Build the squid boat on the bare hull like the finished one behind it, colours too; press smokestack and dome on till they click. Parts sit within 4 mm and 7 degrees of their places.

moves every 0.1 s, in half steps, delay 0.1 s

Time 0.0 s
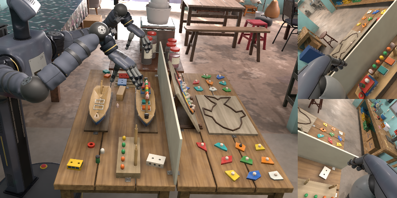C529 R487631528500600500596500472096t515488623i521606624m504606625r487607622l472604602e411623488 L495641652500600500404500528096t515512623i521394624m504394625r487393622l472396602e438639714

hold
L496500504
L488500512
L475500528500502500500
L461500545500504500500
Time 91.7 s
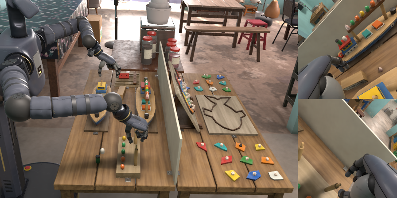C529 R501684505500600500596500528018t515523624i515570625m506544574r490540566l479539559e402633474 L457683657500600508400500495083t515502624i523405626m506405625r490460566l478461560e404631728

L520522598506498500500
L520524600506498500500
L520524600506498500500
L520524600506498500500
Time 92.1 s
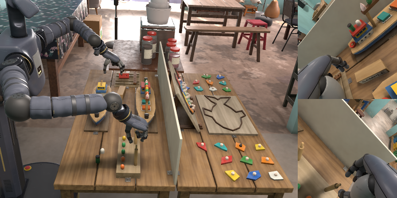C529 R501684505500600500596500528018t515523624i515570625m506544574r490540566l479539559e402633474 L462689682500599513400500494083t515502624i523405626m506405625r490460566l478461560e385635738

L520524600506498500500
L520524600e456504511
L520524600506500498500e462502511
L520524600506498498500e472504509
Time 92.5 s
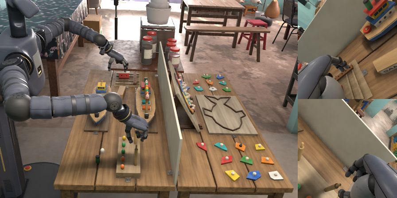C529 R501684505500600500596500528018t515523624i515570625m506544574r490540566l479539559e402633474 L466694704499599516400500493083t515502624i523405626m506405625r490460566l478461560e375636741

L520524600506498500500e480506506
L520524600506498500500e486506504
L520524596506498500500e492504502
L518526586506500500500e498504500
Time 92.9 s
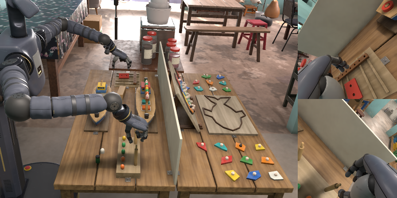C529 R501684505500600500596500528018t515523624i515570625m506544574r490540566l479539559e402633474 L470699724499598520400501492083t515502624i523405626m506405625r490460566l478461560e372637742

L513532570504500500500e504504500
L509544542
L504550518
L500544504
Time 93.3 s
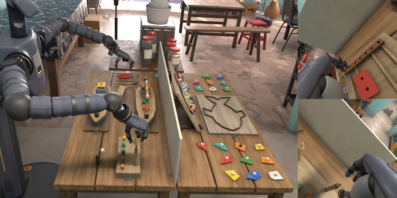C529 R501684505500600500596500528018t515523624i515570625m506544574r490540566l479539559e402633474 L473706739499597523400501492083t515502624i523405626m506405625r490460566l478461560e373639742

L500528500
L500512500
hold
hold
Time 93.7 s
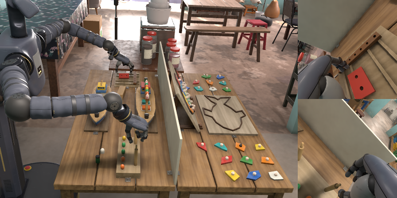C529 R501684505500600500596500528018t515523624i515570625m506544574r490540566l479539559e402633474 L473713740499597523400501492083t515502624i523405626m506405625r490460566l478461560e375640741

hold
R498510500t500504500i500497500
R498520500i500498500
R498530498t501510498i501491498m500500498r500500498l500500498
R500536498t500501500i500499500m499500500r500500499l499500500
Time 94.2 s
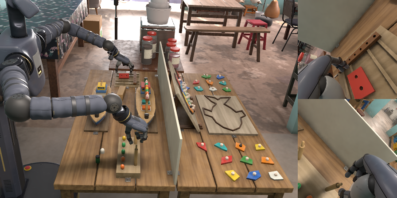C529 R500687505500600500596500528014t515527624i515568625m506544574r490540566l479539559e402634474 L473713740499597523400501492083t515502624i523405626m506405625r490460566l478461560e375640742

R500538500t501507499i501493499m500500499r500500499l500500499
R500538502t499499501i499501501m500500501r500500501l500500501
R500532500t499502501i499498501
R498524500t499501501i499499501
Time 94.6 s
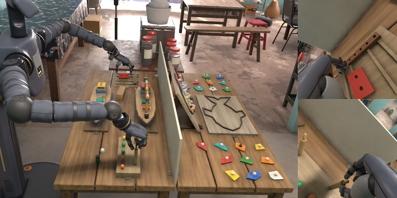C529 R500696505500600500596501528007t515531624i516563625m506543573r490540565l479539559e403636474 L473713740499597523400501492083t515502624i523405626m506405625r490460566l478461560e375640742

R498512500t500504500i500496500
R500504500t500505500i501494500
Rt500505500i501495500
Rt500503499i500497499
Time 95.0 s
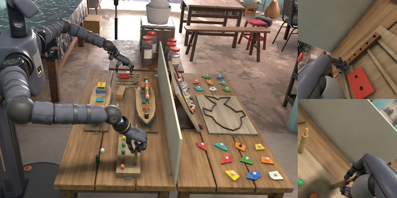C529 R500698505500600500596500528003t515534625i516560626m506544574r490540566l478539559e403636474 L473713740499597523400501492083t515502624i523405626m506405625r490460566l478461560e375640742

Rt501510496i501490496m500500498r500500498l501500499
Rt502517493i503483493m500500497r500500497l501500497
Rt502519493i503482493m500500497
R500498500t502519493i503482493m500500497r500500497l501500497
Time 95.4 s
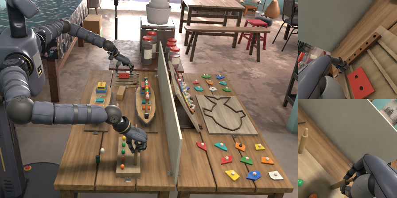C529 R501698505500600500596500528001t515535624i516559625m506544572r490540564l479539558e403636474 L473713740499597523400501492083t515502624i523405626m506405625r490460566l478461560e375640742

R500490500m500500497r500500497
R500476500m500500497l501501498
R498454502m500500497r500500497l500500498
R494438508
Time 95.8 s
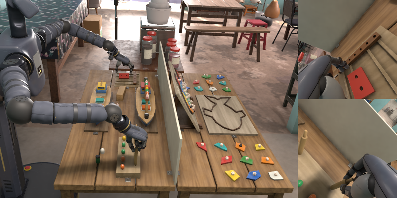C529 R501695505500600500596500528001t515536624i516559625m506544569r490540561l479539555e403636474 L473713740499597523400501492083t515502624i523405626m506405625r490460566l478461560e375640742

R479444534m500500497r500501497l500500498
R463460563502500500500
R454472581m500500497e484492494
R450482589500500500500r499501499l500501499e494490498
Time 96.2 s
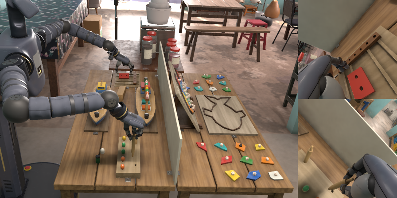C529 R496684512500600500596500528001t515536624i516559625m506544565r490541558l479539553e400634473 L473713740499597523400501492083t515502624i523405626m506405625r490460566l478461560e375640742

R448486593e500492500
R448486593500500500500m500501499r500501499l500501499e506492502
R448486593
R448486593502500500500
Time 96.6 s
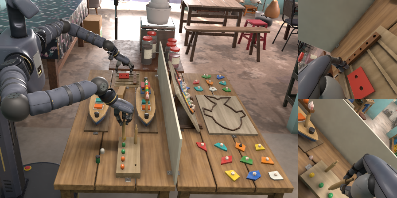C529 R485681532501600500596499528001t515536624i516559625m507544564r490542557l478541552e400632473 L473713740499597523400501492083t515502624i523405626m506405625r490460566l478461560e375640742

R448486591r499501499l500501499
R450486591
R450486591500500500500e549476527
R448486591e555470535
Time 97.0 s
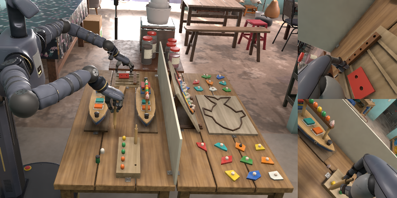C529 R473677553501600501596499528001t515536624i516559625m507545563r490542556l478542551e407630476 L473713740499597523400501492083t515502624i523405626m506405625r490460566l478461560e375640742

R448486591500500500500
R448486593
R448486593502500500500
R450488591e567462573
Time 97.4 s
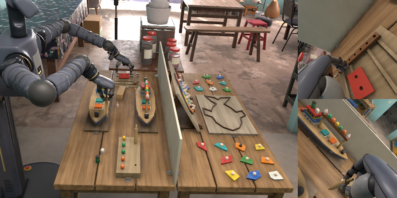C529 R461674573502600500596498528001t515536624i516559625m507545563r489543556l478542551e420624486 L473713740499597523400501492083t515502624i523405626m506405625r490460566l478461560e375640742

R454494583e564466579
R457502571500500500500e555478577
R473524545e539500553
R488544520e525522528
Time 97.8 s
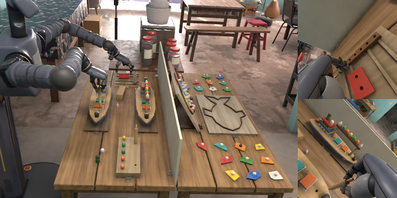C529 R450673593503600501596497528001t515536624i516559625m507545563r489543556l478542551e436617506 L473713740499597523400501492083t515502624i523405626m506405625r490460566l478461560e375640741

R496542504e512524512
R500530498e506518502
R500514500e502508500
hold
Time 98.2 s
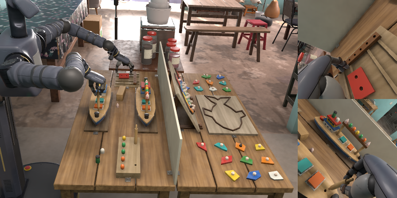C529 R449681594502600501596498528001t515536624i516559625m507545563r489543556l478542551e438621507 L473713740499597523400501492083t515502624i523405626m506405625r490460566l478461560e375640741

hold
hold
R500500498
hold
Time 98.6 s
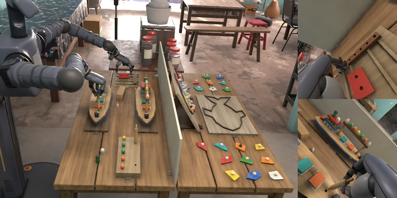C529 R449682594502600501596498528001t515536624i516559625m507545563r489543556l478542551e438621507 L473713740499597523400501492083t515502624i523405626m506405625r490460566l478461560e375640741

R498502500
R494504502
R492506504
R492506504498498500500
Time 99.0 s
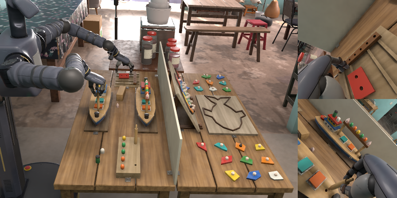C529 R449682594502600501596498528001t515536624i516559625m507545563r489543556l478542551e438621507 L473713740499597523400501492083t515502624i523405626m506405625r490460566l478461560e375640741

R494508502
R498510500
R500510500
R500510500
